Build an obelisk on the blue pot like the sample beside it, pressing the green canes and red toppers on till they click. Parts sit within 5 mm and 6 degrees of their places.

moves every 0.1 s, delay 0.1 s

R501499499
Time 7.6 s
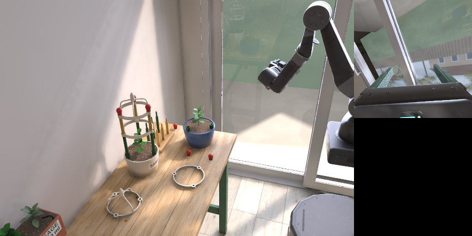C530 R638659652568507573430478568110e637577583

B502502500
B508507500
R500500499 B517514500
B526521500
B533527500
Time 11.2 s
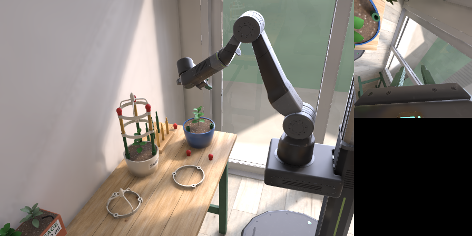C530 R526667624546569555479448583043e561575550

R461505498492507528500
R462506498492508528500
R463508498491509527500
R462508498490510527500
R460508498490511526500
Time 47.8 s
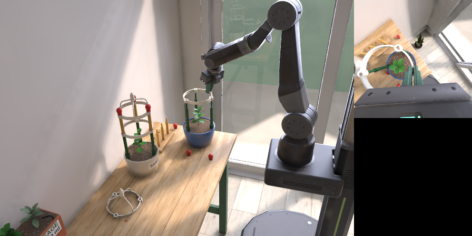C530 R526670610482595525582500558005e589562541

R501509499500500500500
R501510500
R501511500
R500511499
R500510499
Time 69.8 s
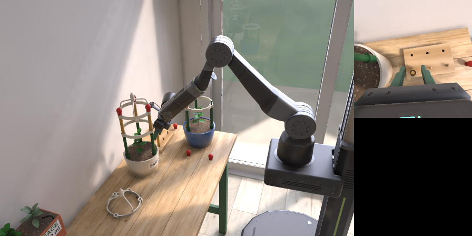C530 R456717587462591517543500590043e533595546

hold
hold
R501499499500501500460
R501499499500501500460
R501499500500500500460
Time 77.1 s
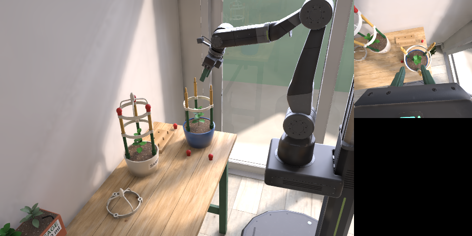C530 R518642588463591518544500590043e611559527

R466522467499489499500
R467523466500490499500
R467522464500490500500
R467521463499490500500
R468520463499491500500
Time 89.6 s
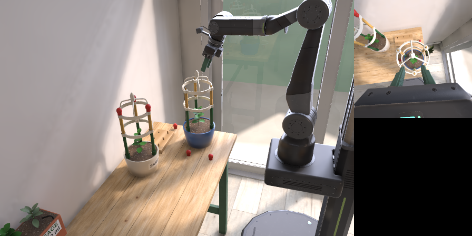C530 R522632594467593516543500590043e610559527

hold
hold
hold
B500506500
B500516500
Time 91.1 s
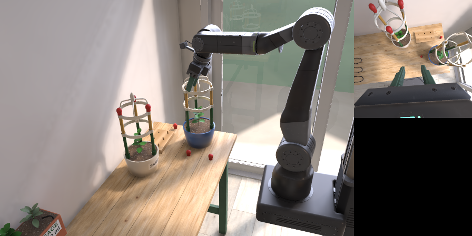C530 R501632544467593516543500590043e591559479

B501553500
B501546500
B501537500
B501527500
B501516500
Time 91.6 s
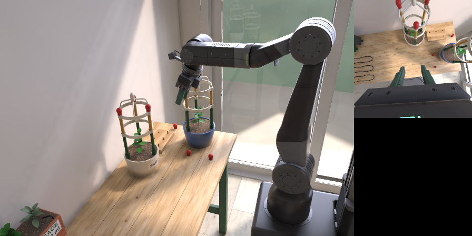C530 R491632519467593516543500590043e581559453

hold
hold
hold
hold
hold
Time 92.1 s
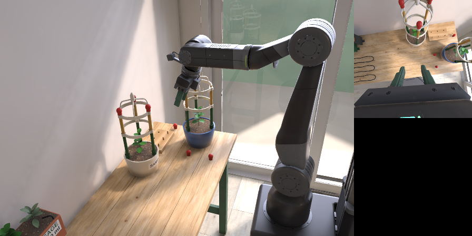C530 R491632518467593516543500590043e579559450

R505501511500503500500
R510503524500506500500
R515511533500508500500
R519521537500509500500
R521532533500507500500
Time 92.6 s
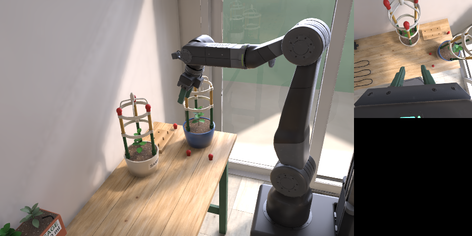C530 R495636529469593519552500586043e576559452

R521540526500505500500
R519545520501504500500
R518548515501503499500
R517548513500502499500
R517548512500502500500
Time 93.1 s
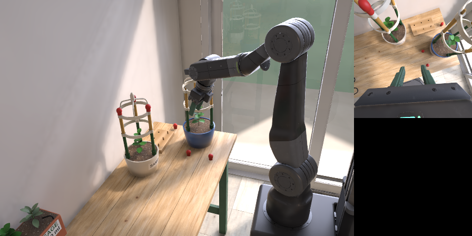C530 R506660542471593521558500581043e568560461

R518549513500502500500
R518548514500502500500
R518547516501503500500
R518546518501503499500
R517546519500503499500
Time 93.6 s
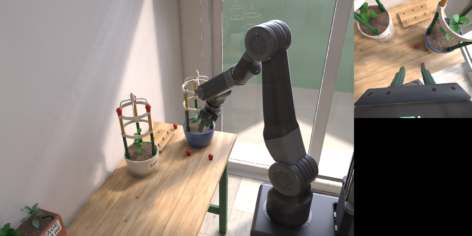C530 R515687550472593522562500578043e558565476

R516547518
R512548515500502500500
R509547511
R505542506
R503536503
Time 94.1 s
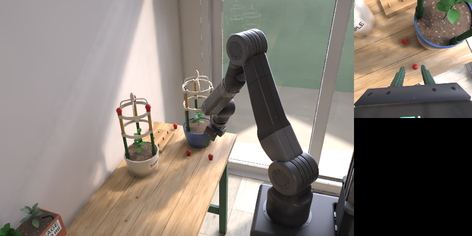C530 R522714559473594523565500576043e548576499

R502526501
R501517499
R500508498
hold
hold
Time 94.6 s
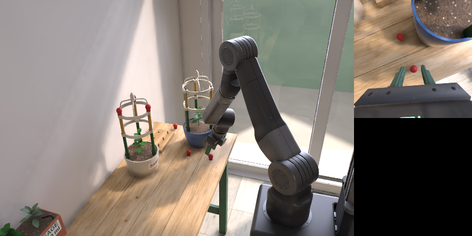C530 R522725560473593523565500576043e543585509

hold
hold
R501511499
R501522499
R500522500
R500515499500499500500
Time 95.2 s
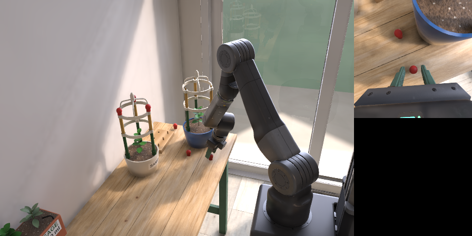C530 R522731560473594523565500576043e542588513

R500507499
R501502499
hold
hold
R500499499500500500460
R500499499500500500460
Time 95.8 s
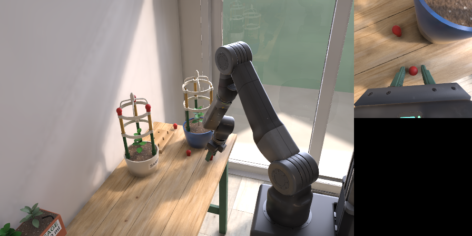C530 R522735560473594523564500577043e541591516

R500499499500500500460
hold
R500499499500500500466
hold
R501497499
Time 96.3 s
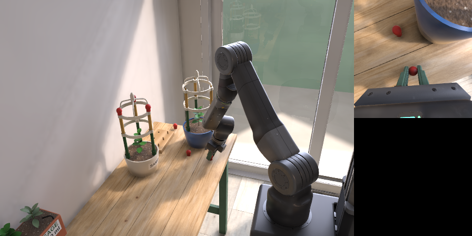C530 R522734560473594522564500577023e540591516

R501490499
R501480499501501500500
R501468499
R501458500500502500500
R503452501500503500500
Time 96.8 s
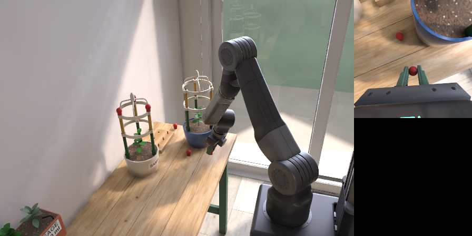C530 R522724560473593523565500576023e543585510

R504449503500503500500
R505448505500504500500
R506449506500505500500
R508450508500505500500
R509450510500506500500
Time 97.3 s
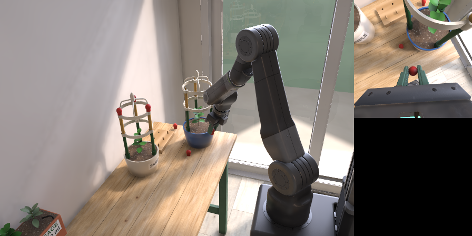C530 R525696563475594525571500571023e554571492

R509451513500507500500
R509452516500507500500
R509453519500508500500
R509454522501508500500
R508456525501507500500
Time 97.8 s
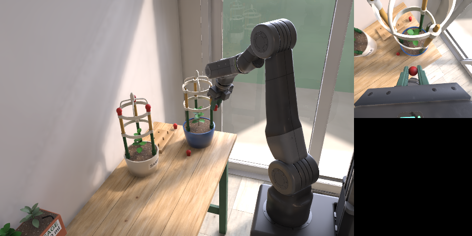C530 R530669572479594528580500560023e563565481

R506457528500507500500
R503459530500507500500
R500461533500507500500
R495465536500506500500
R489470538501504500500
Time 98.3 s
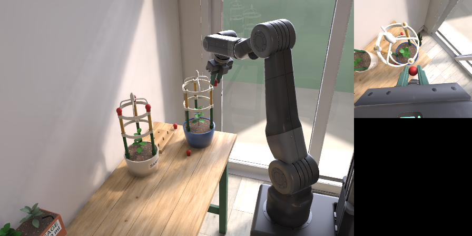C530 R531646590483594530587500549023e564566484

R481478539501503500500
R474485539
R469495536
R467504531
R471513523501499500500
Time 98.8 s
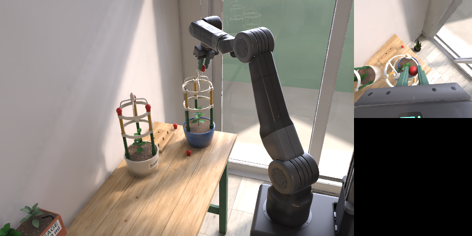C530 R518638611484594531589500546023e554576502

R479518516
R489517508500499501500
R496514502
R500507499
hold
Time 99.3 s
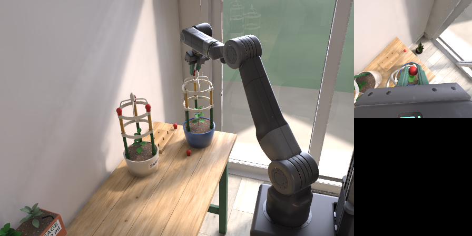C530 R509647617483594531588500547023e547584511

hold
hold
hold
R501499498
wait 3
R501501498
R501504498
R501506499501500500500
R501507499
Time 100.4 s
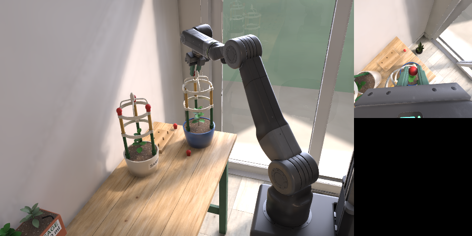C530 R510648617483594531588500547023e547584511

R500509498
R500510498
R501511499
R501514499
R500514499
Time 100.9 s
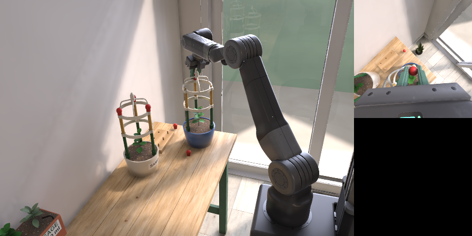C530 R510652617483593533588500547023e547584511

R500513499
R500507499
R500501499
R500499500
R500499499
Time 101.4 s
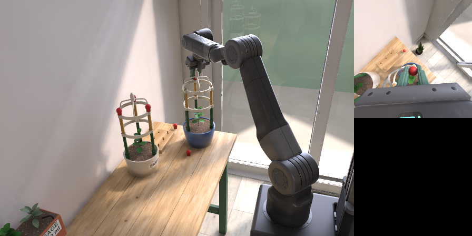C530 R510652617483593532588500547023e547584511

hold
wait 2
R501499498500500500520
hold
hold
R500499499
